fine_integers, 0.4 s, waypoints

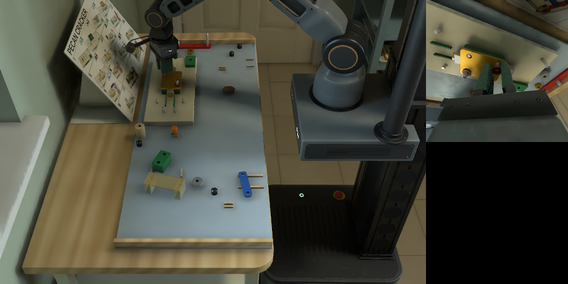R 581 -153 89, 1 0 -100, 51 -86 0, 18. Base. Camera 375 1151 1025, 3 -71 -70, -100 -2 -2
58058,-15293,8891,30286,8329,91,1762,0,0,0

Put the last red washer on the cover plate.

58064,-15307,7082,30282,8328,101,0,-2,0,5
